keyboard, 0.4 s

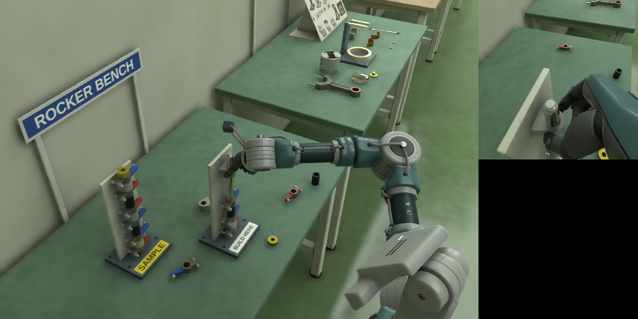R -25 815 968, -56 81 18, 45 11 89, 15, tips 15 26 124, 15 68 125, 6 45 62, -10 43 56, -22 41 51. Base. Camera 1825, 0 63 78, 100 0 0

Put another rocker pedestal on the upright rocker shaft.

> a1 f65 s1 x15
